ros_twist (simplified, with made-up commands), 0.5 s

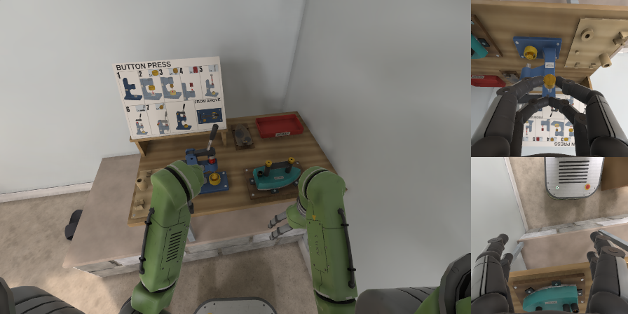R 335 -197 98, 0 0 -100, 0 100 0, 126, tips 18 -74 147, 18 74 147, -18 74 147, -18 -74 147. L 479 130 209, 65 10 -76, -15 99 0, 12, tips 18 14 145, 18 -14 146, -18 -6 142, -18 4 141. Base. Camera 110 -3 713, 66 -2 -75, -3 -100 0

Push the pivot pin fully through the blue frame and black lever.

right_twist: {linear: {x: 0.000, y: 0.000, z: 0.000}, angular: {x: 0.00, y: 0.00, z: 0.00}}
right_gripper: {position: 0.126}
right_thumb: {thumb_x: 0.000, thumb_y: 0.000, thumb_z: 0.000}
right_index: {index_x: 0.000, index_y: 0.000, index_z: 0.000}
right_middle: {middle_x: 0.000, middle_y: 0.000, middle_z: 0.000}
right_ring: {ring_x: 0.000, ring_y: 0.000, ring_z: 0.000}
left_twist: {linear: {x: 0.016, y: -0.003, z: 0.003}, angular: {x: 0.00, y: -0.01, z: -0.02}}
left_gripper: {position: 0.000}
left_thumb: {thumb_x: 0.000, thumb_y: 0.000, thumb_z: 0.000}
left_index: {index_x: 0.000, index_y: 0.000, index_z: 0.000}
left_middle: {middle_x: 0.000, middle_y: 0.000, middle_z: 0.000}
left_ring: {ring_x: 0.000, ring_y: 0.000, ring_z: 0.000}
cmd_vel: {linear: {x: 0.000, y: 0.000}, angular: {z: 0.000}}
